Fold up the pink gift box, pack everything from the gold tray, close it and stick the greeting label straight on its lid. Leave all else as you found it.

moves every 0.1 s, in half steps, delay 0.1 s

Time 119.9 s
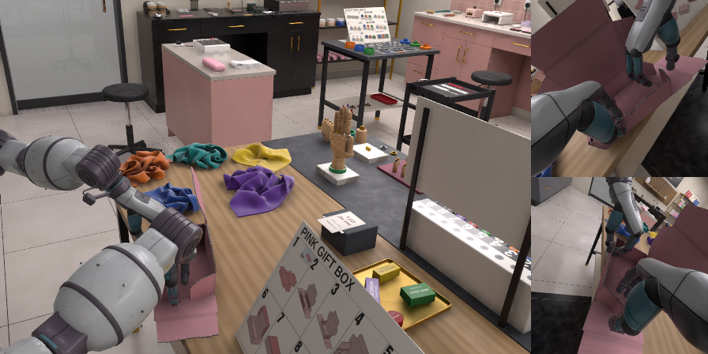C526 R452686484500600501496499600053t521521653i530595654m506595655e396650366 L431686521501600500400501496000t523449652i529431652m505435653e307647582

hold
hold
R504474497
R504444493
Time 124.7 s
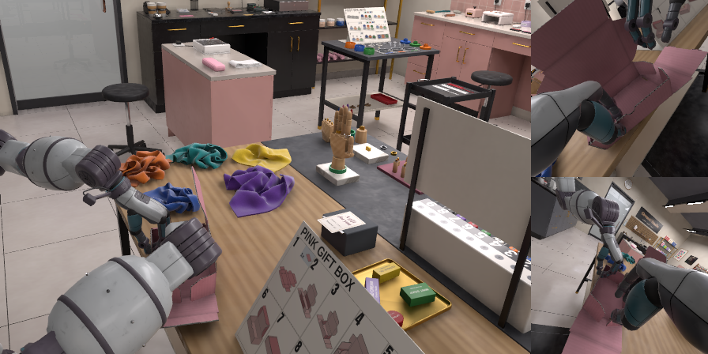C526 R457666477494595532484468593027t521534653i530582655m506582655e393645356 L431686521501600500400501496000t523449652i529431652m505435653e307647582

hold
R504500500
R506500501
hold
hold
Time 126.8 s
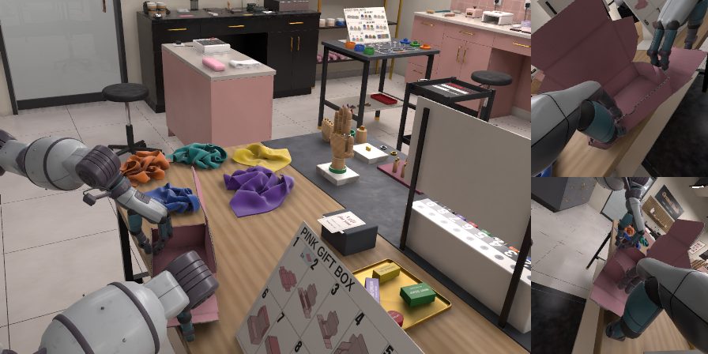C526 R462689465507598516478486597080t521508653i530608655m506608655e390643351 L431686521501600500400501496000t523449652i529431652m505435653e307647582

R494502539t500504500i500499500m500498500
R494502535t500502500i500501500m500500499
R495500533503500499500t501516500i500492500m500496499
R495502529504500500500t502530498i500483499m500492499
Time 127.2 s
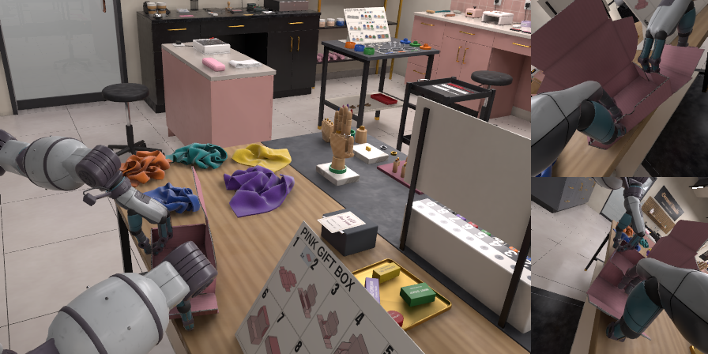C526 R460689473507598517478485597079t521508653i530608655m506607654e392646356 L431686521501600500400501496000t523449652i529431652m505435653e307647582

R495502524505500503500t503541494i500475498m500488499
R496502521
R498500521t503533490i500479495m500483497e495512518
R495502529502500501500t503528492i500487496m500485498e495514520
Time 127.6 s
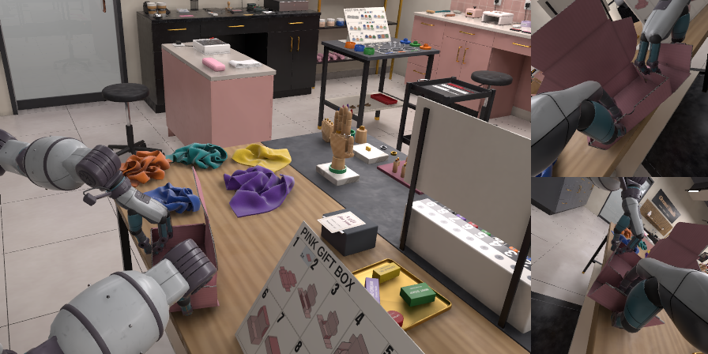C526 R459689477506598519479483596037t521532652i530584653m506596653e392648358 L431686521501600500400501496000t523449652i529431652m505435653e307647582

R493502532
R491502531t504516496i500500501m500497501 L498524495499500502500
R498496521t501505500i500498502m500495501
Rt500497502i500501502m500497501
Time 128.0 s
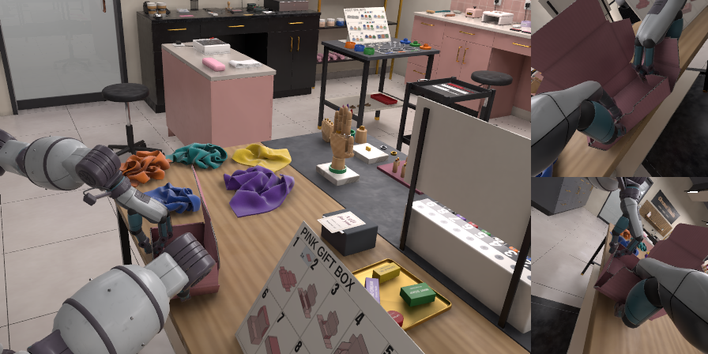C526 R458688483506598520479482596007t523551647i530574650m506582652e392650362 L431686522501600500400501496000t523448652i529430652m505435653e307647582

Rt499494503i500502502m500498501
R501502503t499494503
Rt499496502i500504502m500500502
Rt500498501i500503501
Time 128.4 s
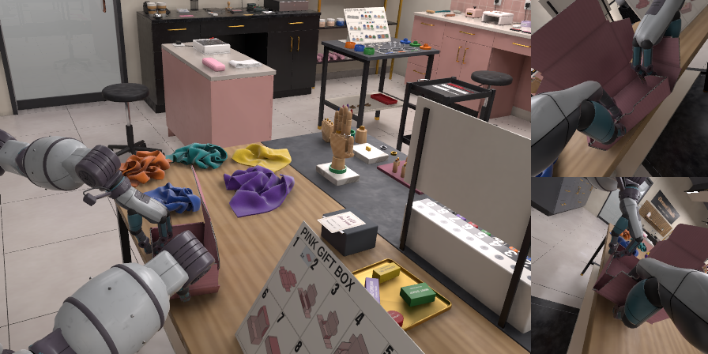C526 R458688483506598520479482596014t522543651i530575653m506579653e392650363 L431686522501600500400501496000t523449652i529430652m505435653e307647582

Rt500499501i500503501
Rt500499501
hold
hold
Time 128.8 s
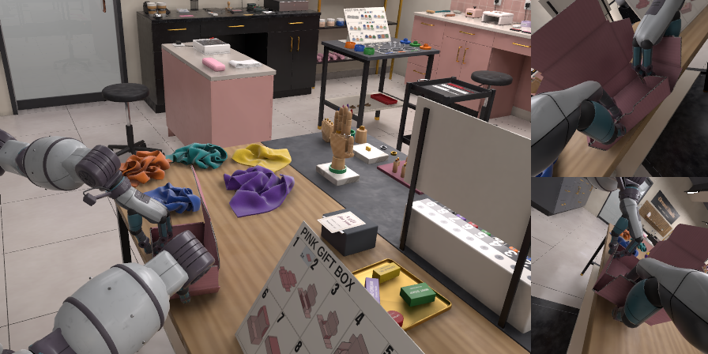C526 R458688484506598520479482596018t522540653i530578654m506579654e392650363 L431686522501600500400501496000t523449652i529430652m505435653e307647582

R506490510503498495500
R511476519505494489500t500499500
R509470522505496494500t500496500i500503501m500503500
R504470522507498499500t499497500i500502501m500502500
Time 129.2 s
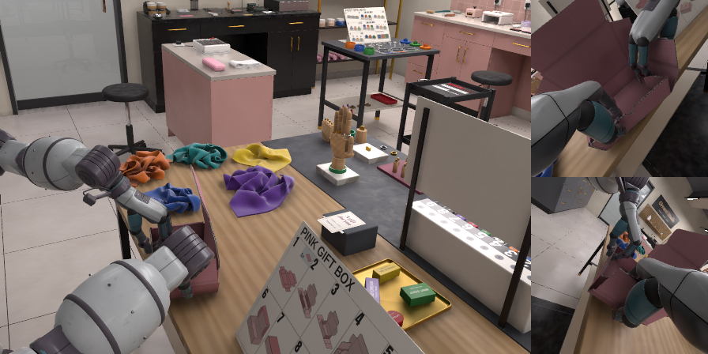C526 R459684486510597523475480595020t522538653i530578654m506578654e393650363 L431686522501600500400501496000t523449652i529430652m505435653e307647582

R499470524508500502500t499496500i500505501m500505501
R498472526510500503500t499500499i500502500m500502500
R498476526508500502500t500498499i500504499m500506500
R499478524505500503500t500502499i500500499m500501500
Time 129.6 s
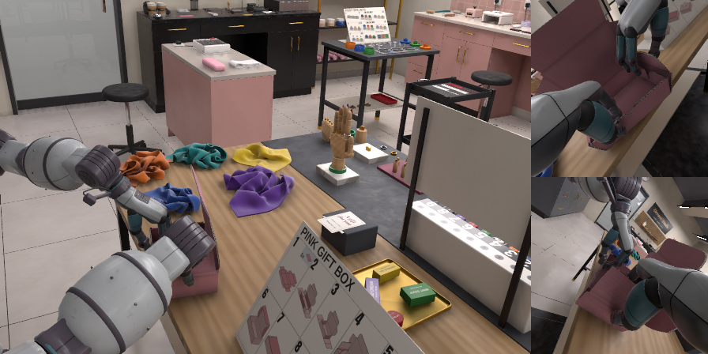C526 R458677491509595529475474593031t521531654i530582655m506582654e394651366 L431686522501600500400501496000t523449652i529430652m505435653e307647582

R501470521t500499499i500504500m500503500e509506518
R502464519
R500468522502500501500t500495500i500506501m500505500
R498476526504500500500t500497500i500502500m500502500
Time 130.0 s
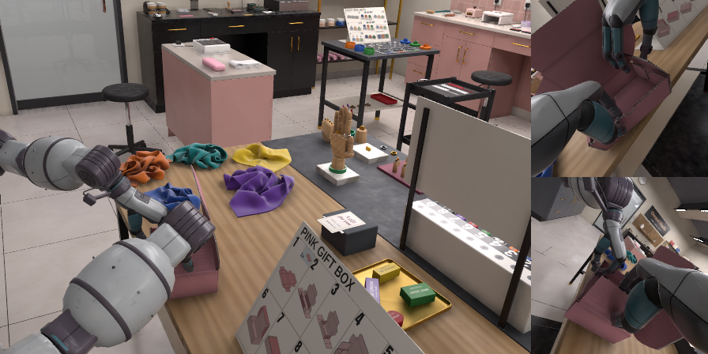C526 R458670496508595530476472593036t521529653i530586654m506586654e396652369 L431686522501600500400501496000t523449652i529430652m505435653e307647582

R496490525506500501500t501495500i500505500m500505500
R496504521505500503500t501500500i500498500m500498500
R497518514t501508499i500495499
R500522509500500500500
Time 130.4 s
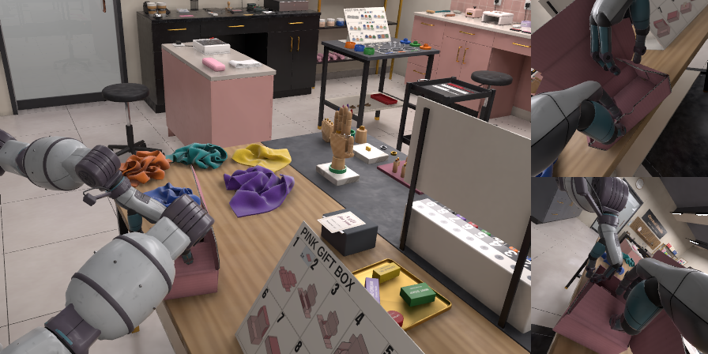C526 R457669501508594534476469592043t521524653i530588655m506588654e397653373 L431686522501600500400501496000t523449652i529430652m505435653e307647582

R500516504t501509499i500496499
Rt501508499i500498499m500499499
Rt501507499i500497500m500498499
Rt501507499i500497500
